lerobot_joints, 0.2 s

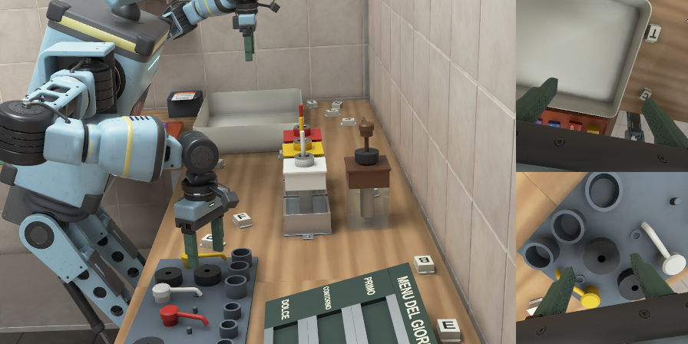R joints 111 101 -102 121 -98 77 -128, 312 -507 67, 0 -1 -100, -51 -86 1, 72. L joints 123 78 -72 117 104 -112 41, 383 404 291, 0 0 -100, -2 -100 0, 110. Torso joints 423. Base. Camera 481 -1792 684, -4 94 -33, 100 2 -6
{"right_j1.pos": 111.1, "right_j2.pos": 100.9, "right_j3.pos": -101.8, "right_j4.pos": 120.9, "right_j5.pos": -97.7, "right_j6.pos": 76.6, "right_j7.pos": -128.4, "right_grip.pos": 65, "left_j1.pos": 122.9, "left_j2.pos": 78.0, "left_j3.pos": -72.2, "left_j4.pos": 116.9, "left_j5.pos": 104.0, "left_j6.pos": -111.9, "left_j7.pos": 41.1, "left_grip.pos": 100, "t1.pos": 422.8, "forward.pos": 0.0, "left.pos": 0.0, "turn_left.pos": 0.0}

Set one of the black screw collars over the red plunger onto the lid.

{"right_j1.pos": 108.3, "right_j2.pos": 99.2, "right_j3.pos": -104.3, "right_j4.pos": 119.5, "right_j5.pos": -99.9, "right_j6.pos": 71.7, "right_j7.pos": -127.4, "right_grip.pos": 65, "left_j1.pos": 122.9, "left_j2.pos": 78.0, "left_j3.pos": -72.2, "left_j4.pos": 116.9, "left_j5.pos": 104.0, "left_j6.pos": -111.9, "left_j7.pos": 41.0, "left_grip.pos": 100, "t1.pos": 422.8, "forward.pos": -0.2, "left.pos": -0.1, "turn_left.pos": 0.0}
